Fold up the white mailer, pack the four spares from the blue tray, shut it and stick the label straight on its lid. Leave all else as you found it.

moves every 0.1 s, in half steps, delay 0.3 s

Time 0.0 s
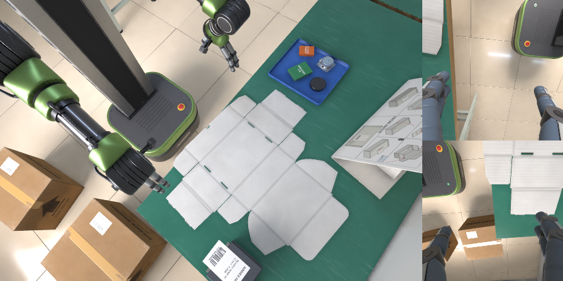C570 R434674287500600500577500436126t500425646i512574647m488574647e388587330 L489686396500600500423500564126t500575645i512426647m488426647e439599435

R498498502 L498498502
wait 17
R494498502500498496500t500501500i500499500m500499500 L498498500498502498500t500499500i500501500m500501500
R474498502498492480500t500509500i500491500m500491500 L490488498488514496500t500491500i500509500m500509500
R446498504496486462500t500512500i500488500m500488500 L480476498478530492500t500488500i500512500m500512500
R418496506494480446500t500511500i500489500m500489500 L470464498468542488500t500489500i500511500m500511500
R402492508492476438500t500510499i500490499m500490499 L464458496466550486500t500489500i500511500m500511500
R388490508496468440500t500511500i500489500m500489500 L462458496466552484500t500489500i500511500m500511500
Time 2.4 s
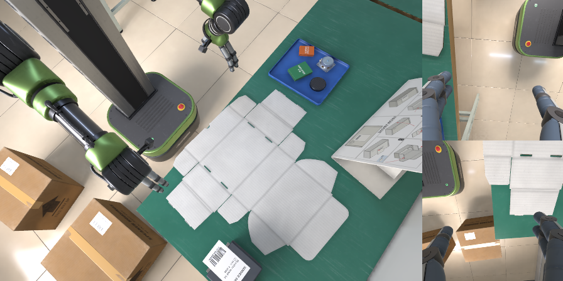C570 R433674287505600500578496438121t500430646i512568647m488568647e386588331 L489685395501600497426503567121t500570646i512431647m488431647e438600435

R382492506500460446500t500511500i500489500m500489500 L466460494466554484500t500489500i500511500m500511500
R376492503498454452500t500512500i500488500m500488500 L468462494468554484500t500489500i500511500m500511500
R374494505492450456500t500511497i500489496m500489496 L470460492472556484500t500489498i500511497m500511497
R372494507480450458500t500511493i500489492m500489492 L470460492474558482500t500489494i500511493m500511493
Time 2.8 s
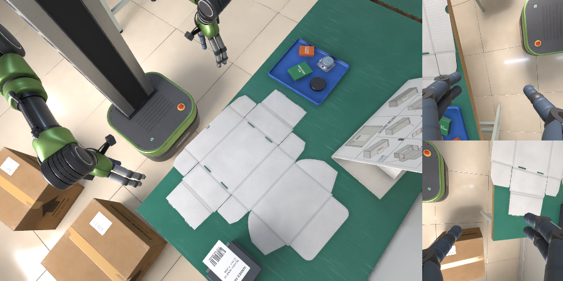C570 R417673288538593501580468450093t500444646i512554647m488554647e363599346 L483679394506597477447522582093t500556646i512445647m488445647e426602445

R372494509472450460500t500512486i500487485m500487485 L468460494476558480500t500488488i500512487m500512487
R372494509464450466500t500512486i500488487m500488487 L468460494478558478500t500488486i500512487m500512487
R374492509460450472500t500504498i500499500m500499500 L468460494480558478500t500493494i500502498m500502498
R376492509456450482500t500509497i500495499m500495499 L470460492482558478500t500491498i500505499m500505499
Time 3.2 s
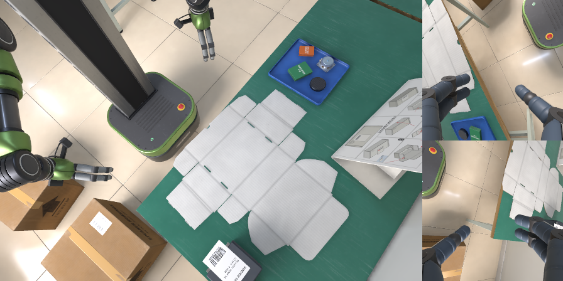C570 R397671288559580511579445475064t500458641i512539641m488539641e352602357 L478672392504591460479540589065t500542642i512460642m488460642e416602453

R378492507452448490500t500503497i500498497m500498497 L470460492484558476500t500497497i500503497m500503497
R380492507450448500500t500508495i500494496m500494496 L470460492488558474500t500494497i500506497m500506497
R380492507450450508500t500513493i500490496m500490496 L468460494490558474500t500487493i500510496m500510496
R388492510454454516500t500498499i500501499m500501499 L472464494492556474500t500502498i500500498m500500498
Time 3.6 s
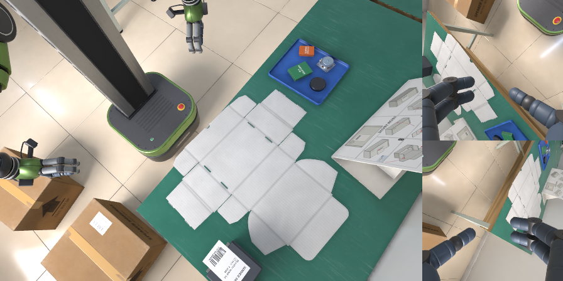C570 R377670289569572512571430510045t500469633i512531635m488531635e349603368 L473665390500586449514550585046t500531633i512468635m488468635e408601461

R398492508460460520500 L474466494492550476500t500505500
R422494506468470520500i500505500m500505500 L480474494494538480500
R446496504478478514500 L486482496496526486500
R470496502486488508500 L492490498498516492500
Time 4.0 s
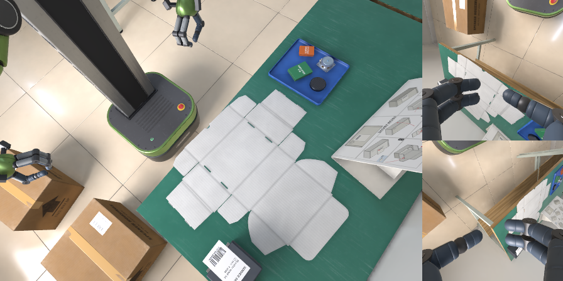C570 R357669290563577510565441547033t500475628i512526630m488526630e351602375 L468659389495584445548550572033t500525628i512474631m488474631e403599467

R486498502494494504500
hold
hold
hold
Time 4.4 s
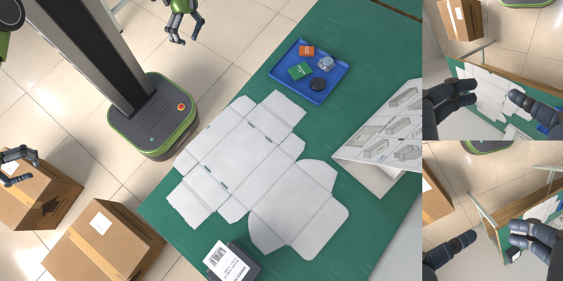C570 R348668290556583507562452562043t500469629i512529631m488529631e353602379 L466656388493583445562547563042t500530630i512471630m488471630e400598471

hold
hold
L500498502
R500498502
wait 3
B502500500
B509502500
B521505499
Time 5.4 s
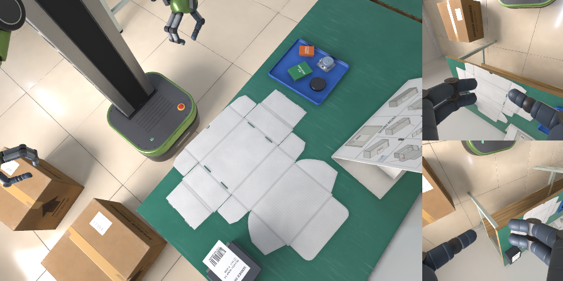C570 R348668291555583507562453563043t500469629i512529631m488529631e353601379 L466656388493583445563547562042t500530630i512471630m488471630e400598471

B534508499
B545511498
B553513498
B558514498
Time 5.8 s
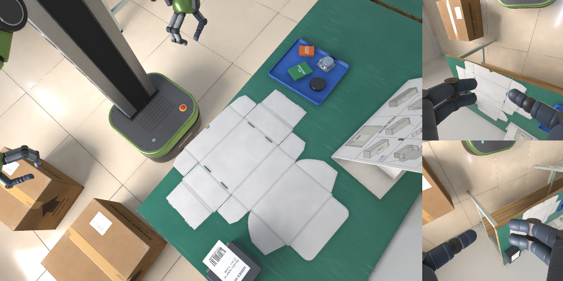C570 R351668289556583507562453563043t500469629i512529631m488529631e357601377 L469655386493583444563547562042t500530630i512471630m488471630e403598469

B560514498
B559514498
B555513498
B548511498
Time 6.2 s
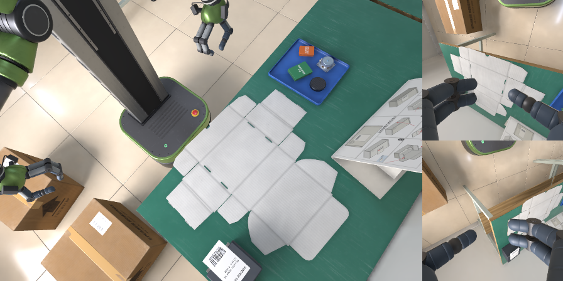C570 R373668278555583507563453562043t500469629i512529631m488529631e375601368 L491656375492583445563547562042t500530630i512471630m488471630e423598459

B539509499
B528507499
B516504500
hold
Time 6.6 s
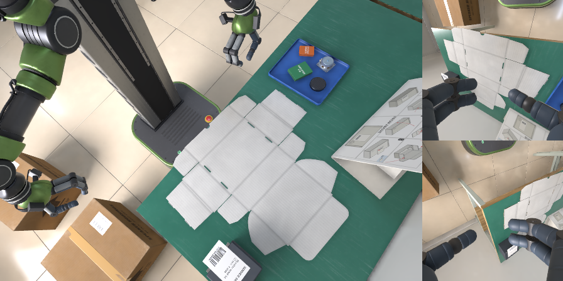C570 R392668268555583507563453562043t500469629i512529631m488529631e396601358 L511656364492583445563547562042t500530630i512471630m488471630e444598449

hold
hold
L498500500
hold
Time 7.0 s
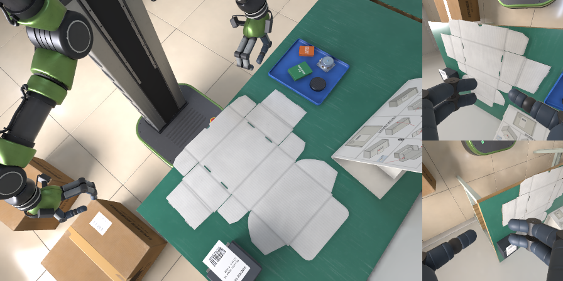C570 R397668265555583507563453562043t500469629i512529631m488529631e404601354 L516656361492583445563547562042t500530630i512471630m488471630e451598446

hold
hold
hold
hold
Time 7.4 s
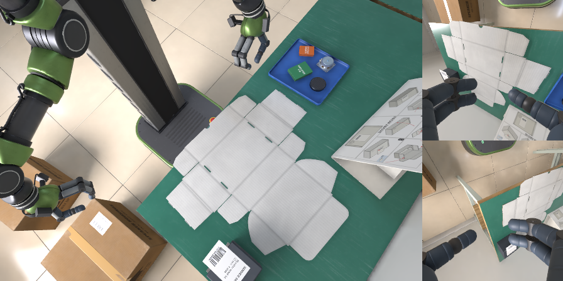C570 R396668266556583507563453562043t500469629i512529631m488529631e403601354 L515656361492583445563547562042t500530630i512471630m488471630e451598445

hold
R498502502 L498502502
R500512500e500514500 L500512500e500514500
R500528500e500530500 L500528500e500530500
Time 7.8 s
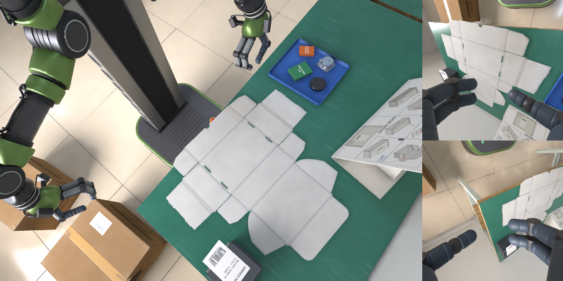C570 R397668266555583507563453562043t500469629i512529631m488529631e403601354 L516656361492583445563547562042t500530630i512471630m488471630e451598445

R500546500e500546500 L500546500e500546500
R500560502e500552500 L500560502e500552500
R500564502e500554498 L500566502e500554500
R500562502e500554500 L500562502e500554500
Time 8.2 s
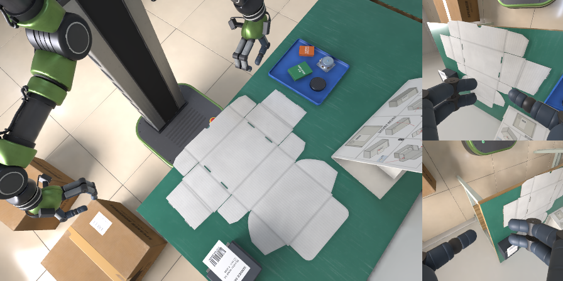C570 R397671266556583507563453562043t500469629i512529631m488529631e403603354 L516659361492583445563547562042t500530630i512471630m488471630e451600445

R500556500e500554500 L500556502e500554500
R500554500e500554500 L500552502e500554500
R500552502e500554500 L500552502e500554500
R498554502e500554500 L498554500e500554500
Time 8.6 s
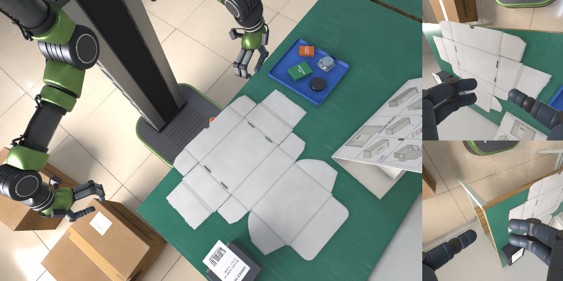C570 R397681266556583507563453562043t500469629i512529631m488529631e403612354 L516669361492583445563547561042t500530630i512471630m488471630e451608445

R498550502e500554500 L498552500e500554500
R498552502e500554500 L498552500e500554500
R500550500e500554500 L500552502e500554500
R500548502e500554502 L500548502e500554500
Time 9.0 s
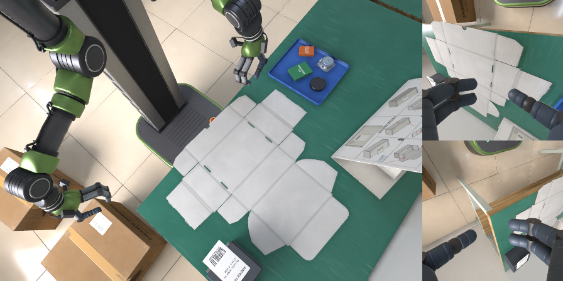C570 R397690266556583507563453562043t500469629i512529631m488529631e403621354 L516678361492583445563547562042t500530630i512471630m488471630e451617445

R500538500e500552502 L500538502e500552500
R500524502e500536502 L500524502e500536500
hold
L500502500
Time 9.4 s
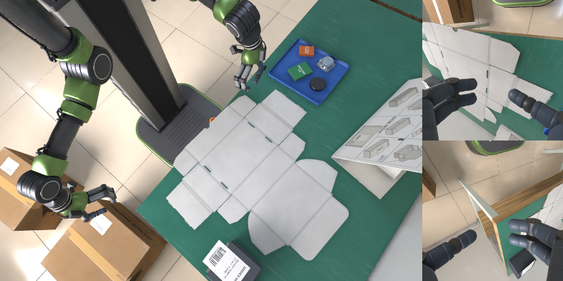C570 R397699266556583507563453562043t500469629i512529631m488529631e403630354 L516687361492583445563547561042t500530630i512471630m488471630e451626445

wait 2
R540470510506500502500 L498506502
R580440522512500504500 L498512502
R616416532518500506500 L498518502
R626410537520500506500 L500520502
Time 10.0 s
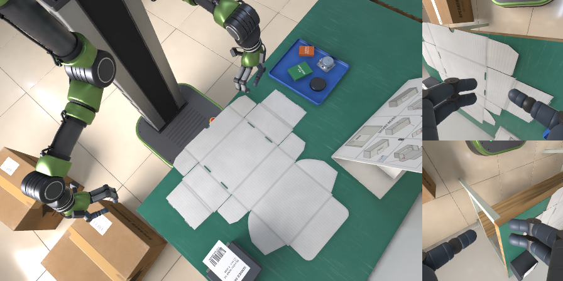C570 R397701266556583507563453562043t500469629i512529631m488529631e403634354 L516689361492583445563547562042t500530630i512471630m488471630e451631445

R630414541516500506500 L500520502
R632418543512500502500 L498518500
R632428549 L498518500
R632438555502500498500 L498518502
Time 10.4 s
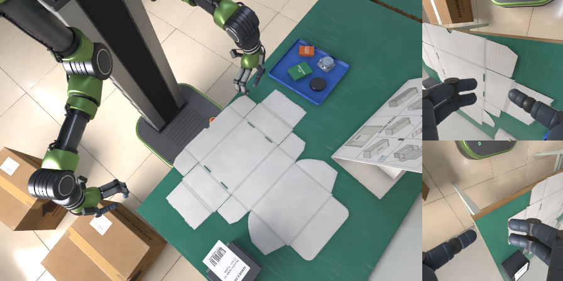C570 R412690270553584513565450558043t500469629i512529631m488529631e400633359 L516691361492583445563547562042t500530630i512471630m488471630e451631445

R626456561494498500500 L498518502
R616476564484498502500 L498518502
R598506566470498504500 L498518502
R578534566462498502500 L498520502
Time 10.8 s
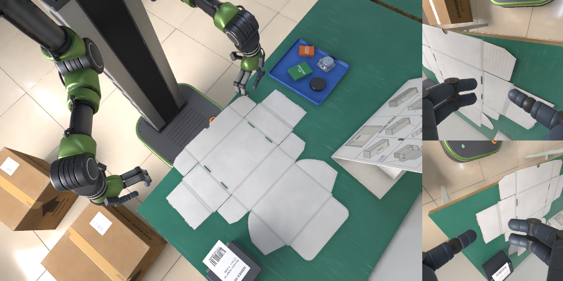C570 R433678277551584517566449555043t500469629i512529631m488529631e393633360 L515694361492583445563547562042t500530630i512471630m488471630e451631445

R550568562474498496500 L498518500
R524594556492498488500 L498518500500498500500
R498612546508500486500 L498516500
R484612538512500488500 L498516500
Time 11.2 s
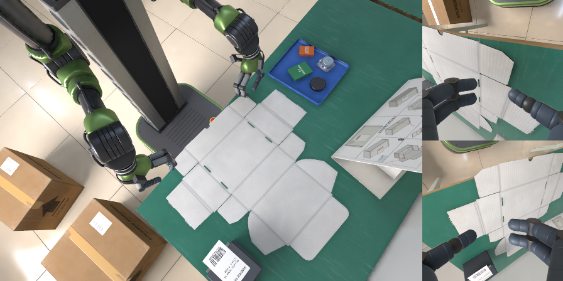C570 R450677288548587506567459562043t500469629i512529631m488529631e381631362 L515697362492583445563547561042t500530630i512471630m488471630e451631445

R478590526510500492500 L500512500
R482562518506500494500 L500508502
R488532510 L500504502
R494514506
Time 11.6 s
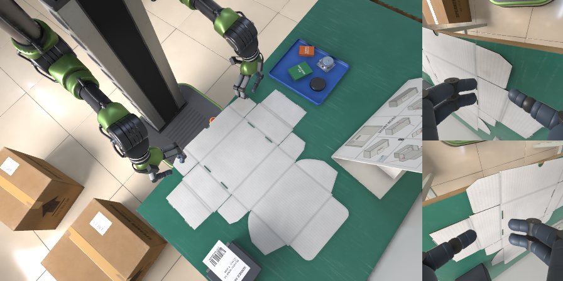C570 R453693296553584505564456563043t500469629i512529631m488529631e374628365 L515700361492583445563547562042t500530630i512471630m488471630e452631445

hold
hold
R500500500
hold
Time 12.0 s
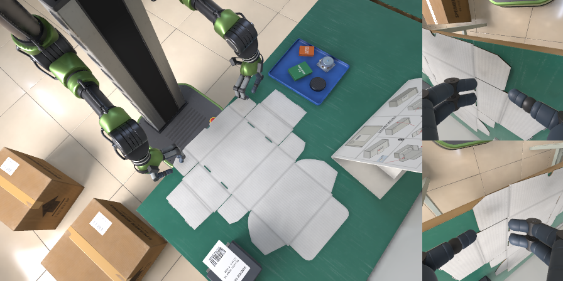C570 R450701298556583507563453562043t500469629i512529631m488529631e374628367 L515701362492583445563547562042t500530630i512471630m488471630e452631445

hold
R502520502 L496520498
R502538504 L492538494
R504542506 L492542494
R504532504 L492532494
R508516508 L492516492
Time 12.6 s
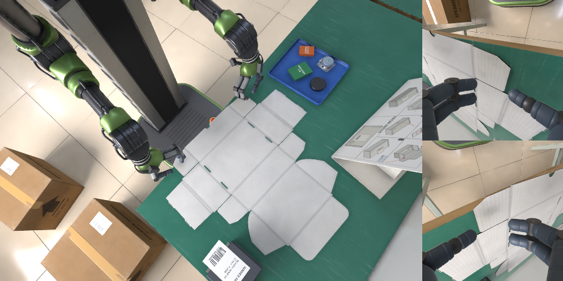C570 R451703298555583507563453562043t500469629i512529631m488529631e374628367 L515703361492583445563547562042t500530630i512471630m488471630e452631445

R512506512 L486508490
R514504516t500499501 L482506486t500502501
R516504516t500498502 L482506484
R514504514 L486504486t500503502
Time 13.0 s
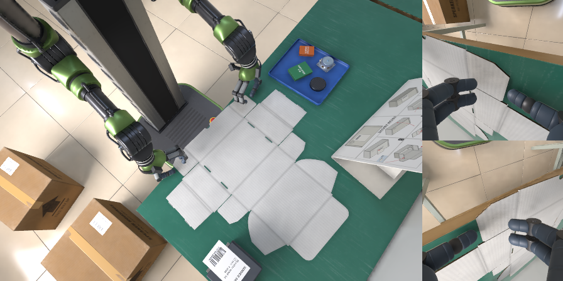C570 R451707299555583506563453562042t500470628i512529631m488529631e374628366 L514707360493583445563547562041t500529629i512471630m488471630e453631444

R512502512 L488502488t500503502
R510498510t500500502 L490498490
R508490508 L490492492
R508484508t500503502 L492484492t500497502
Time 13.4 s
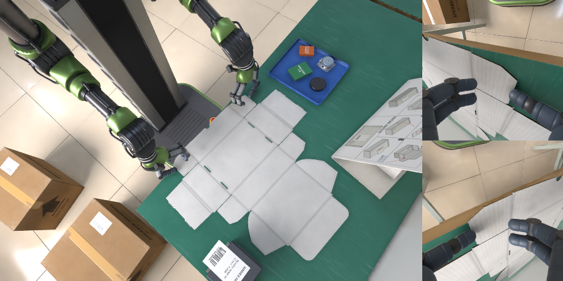C570 R453707301555583506563454562044t500468629i512529631m488529631e372628364 L512707359493583445563546562044t500532629i512471630m488471630e455631445

R510476508t500505501 L492476492
R510468508t500508499 L492468490t500493500
R512462512t500510498 L488462488t500490498
R518458518t500512497 L482458484t500488497
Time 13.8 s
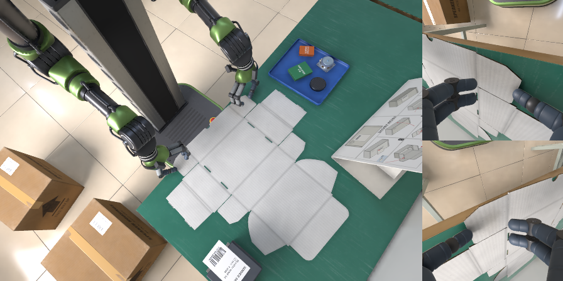C570 R454705302555584506563454562049t500463632i512529631m488529631e371628363 L511705358493584446563546563049t500538631i512471630m488471630e455632446

R524456524t500514496 L476456478t500486496
R532456530t500516496 L468456470t500484496
R538458538504500496500t500518495 L460458464496500504500t500483495
R544464544512500490500t500517496 L454464458490500512500t500483496
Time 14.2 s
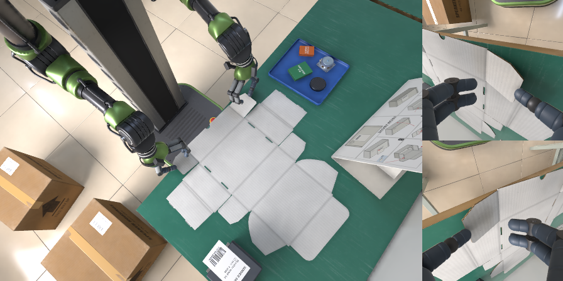C570 R455699303554584506564455562051t500461632i512529631m488529631e370628363 L510699357494584446563545563051t500539632i512471630m488471630e455631447

R546472544518500482500t500512497 L454472454484500518500t500487497
R544478544522500478500t500504500 L454478456478500524500t500495500
R544484544522500476500t500499501 L454484456476500524500t500500501
R544494546522500476500t500497502 L454494458476500522500t500503502
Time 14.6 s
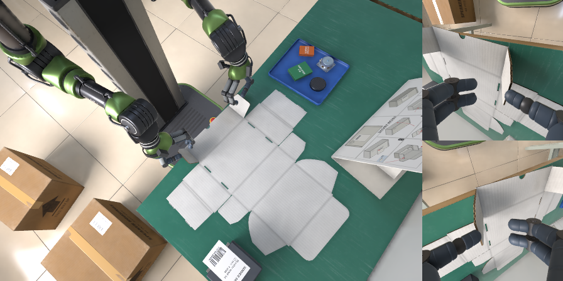C570 R461692308556583507563452562034t500478626i512529631m488529631e367628359 L504691351492583444563548562035t500523626i512471630m488471630e458631448

R542506544522500476500t500495502 L456506460478500522500t500504502
R540516540522500478500t500494502 L458518464480500522500t500505502
R534524534520500480500t500494502 L464524466480500522500t500506502
R530532528518500480500t500495501 L470532472482500520500t500506501
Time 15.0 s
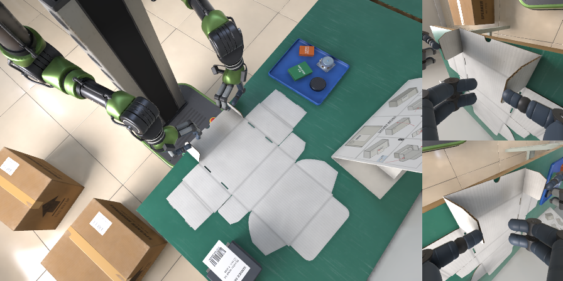C570 R468689316566573517556437555035t500477628i512529631m488529631e367628358 L497689344482573434555563555035t500523628i512471630m488471630e458631448

R524536522516500482500t500495501 L476536478482500516500t500505501
R514540514512500486500 L484540486486500512500t500504501
R506544508508500492500 L492544494492500508500t500503501
R500542504t500498500 L498540500t500503500
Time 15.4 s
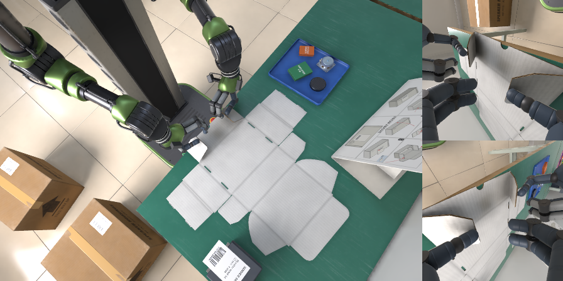C570 R474693322574563524548426547041t500471629i512529631m488529631e367628357 L491693338474563427547574547040t500529629i512471630m488471630e459632447

R498532500 L500530502t500502500
R496498498498500502500 L504498504502500498500
R494464494494500506500 L506464506504500494500
R486436488490500510500 L512436512510500490500
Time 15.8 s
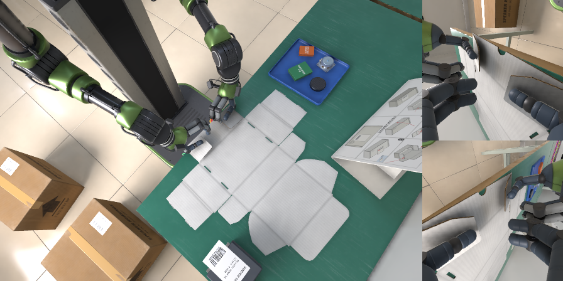C570 R476700323577558527544421543043t500469630i512529631m488529631e369629357 L489700337471558424544579544043t500531630i512471630m488471630e459632446

R480424482486500514500 L518424520514500486500
R472424476482500518500 L526424526518500482500t500499500
R472432466480500520500t500501500 L536432528518500480500
R488448436482500520500 L566448510518500480500
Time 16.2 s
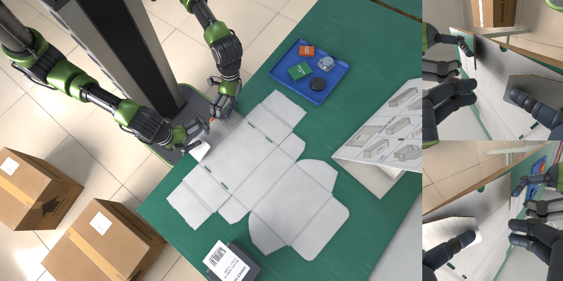C570 R474695321575562525547424546044t500468630i512529631m488529631e368628358 L491694338474561426546576546044t500532630i512471630m488471630e459632446

R510466402484500518500 L598466488516500482500t500499500
R529482376486500516500t500501500 L624484469516500484500
R537496364486500514500 L634496459514500486500
R541508364488500514500 L634508455514500488500
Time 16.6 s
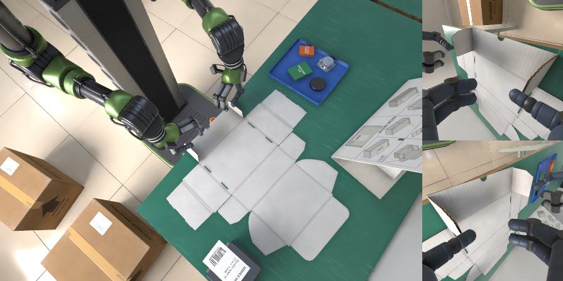C570 R470684314567572518554435553044t500469630i512529631m488529631e368628358 L498684341481571433554565553043t500531630i512471630m488471630e459632447

R541518366488500512500 L632516455512500488500
R541526370490500510500 L628526455510500490500
R543532372490500508500 L626532455508500490500
R545540378490500508500 L620542453508500490500
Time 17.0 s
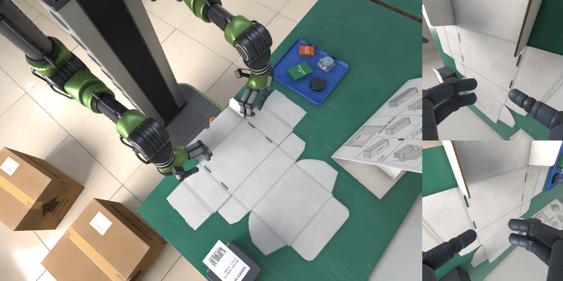C570 R477684292561578513559444558043t500469630i512529631m488529631e384633352 L520684335486578439559556558043t500531630i512471630m488471630e465635431

R544550384492502508500 L612552452508498490500
R542558400494502506500 L598560454
R538562418496502504500 L578560458
R530552444496500502500 L556550468502500496500
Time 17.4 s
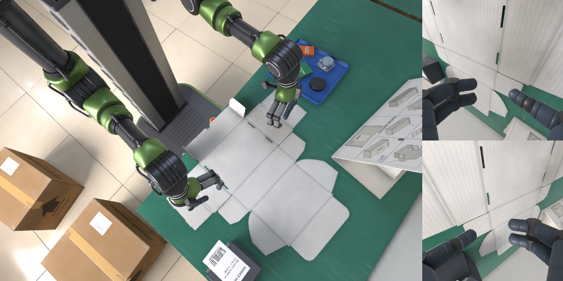C570 R484690271558581509561450561043t500469630i512529631m488529631e400635339 L541690327490581443562550560043t500531630i512471630m488471630e478635416

R520536464 L536536478
R510518482
L506508496
hold
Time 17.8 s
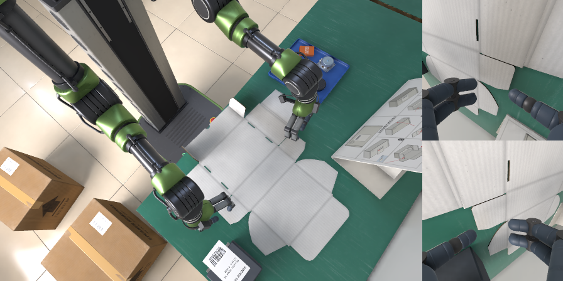C570 R490700258556583508563452562043t500469630i512529631m488529631e411634327 L554700320492583444563548562043t500531630i512471630m488471630e489631404

hold
hold
R506520502 L498518498
R510538504 L498536496
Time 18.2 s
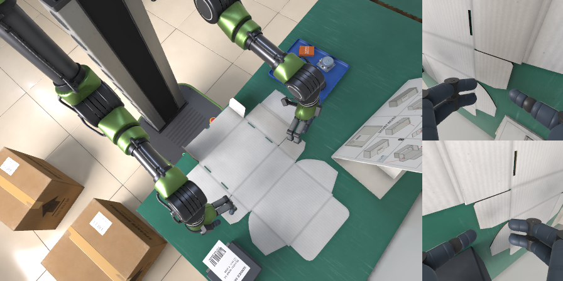C570 R491701256556583507563453562043t500469630i512529631m488529631e413633325 L556701319492583445563547562043t500531630i512471630m488471630e491630402

R510542506 L496542496
R506530506 L496530496
R508514508 L492516494
R510506514 L486508490
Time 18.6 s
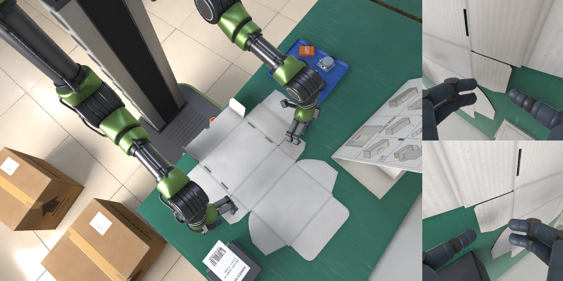C570 R492705256556583507563453562043t500469630i512529631m488529631e413633325 L556705319492583445563547562043t500531630i512471630m488471630e492630401

R514506518 L482506486
R516504518t500498501 L482506486t500502501
R514504516 L484506488t500503501
R512502514t500498502 L484504490t500503502
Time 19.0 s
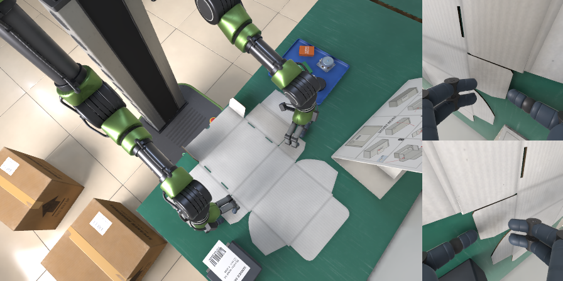C570 R494707257556583506563453562041t500471629i512529631m488529631e415632324 L555707317493583445563547562041t500529628i512471630m488471630e492629400

R510496512 L486498492
R508490510 L488490494
R508484510t500503501 L490484494t500497502
R508476510t500505500 L490478494t500495501
